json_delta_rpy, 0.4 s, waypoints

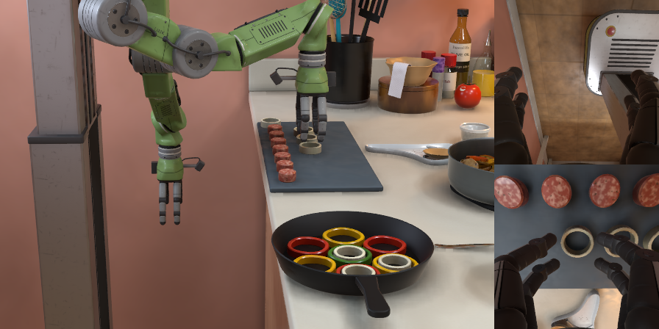R 418 -4 973, 1 -1 -100, -2 100 -1, 47, tips 19 -31 146, 18 31 146, -18 31 146, -18 -31 147. L 86 284 679, 0 0 -100, 0 -100 0, 126, tips 18 74 147, 18 -74 147, -18 -74 147, -18 74 147. Base. Camera 211 -1710 1455, 4 95 -31, 100 -4 0

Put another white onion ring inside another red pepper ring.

{"right": {"position": {"x": -0.4, "y": 0.5, "z": -27.2}, "rotation": {"roll": 0.2, "pitch": -0.1, "yaw": 0.0}, "thumb": {"thumb_x": 0.0, "thumb_y": 0.3, "thumb_z": 0.0}, "index": {"index_x": 0.0, "index_y": -0.5, "index_z": -0.1}, "middle": {"middle_x": 0.0, "middle_y": 0.2, "middle_z": 0.0}, "ring": {"ring_x": 0.0, "ring_y": 0.2, "ring_z": 0.0}}, "left": {"position": {"x": -0.1, "y": -0.1, "z": 0.0}, "rotation": {"roll": 0.1, "pitch": 0.0, "yaw": 0.0}}}
